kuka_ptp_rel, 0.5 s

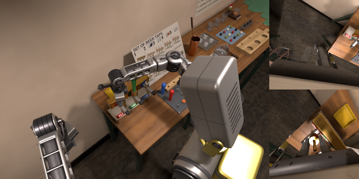R joints 95 13 -92 72 -85 91 -168, 505 -29 187, 0 0 -100, 74 -67 0, 31. L joints 135 49 -121 84 -63 99 -151, 459 315 353, 0 0 -100, 0 -100 0, 26. Torso joints 472. Base. Camera 119 333 1052, 35 -45 -82, -81 -59 -3

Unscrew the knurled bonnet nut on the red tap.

R: PTP_REL {A1 0.06, A2 0.34, A3 0.02, A4 0.75, A5 -0.11, A6 -0.34, A7 0.50}
R: GRIP(47.4)
L: PTP_REL {A1 0.10, A2 0.11, A3 0.01, A4 0.16, A5 -0.01, A6 0.02, A7 0.06}
